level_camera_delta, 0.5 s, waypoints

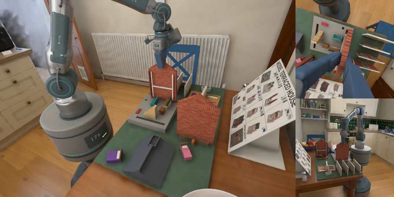R 46 334 760, -1 100 0, 44 0 90, 11. Base. Camera 1341, -5 57 82, 100 9 0

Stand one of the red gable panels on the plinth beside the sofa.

R500505501499499500495 B500500500
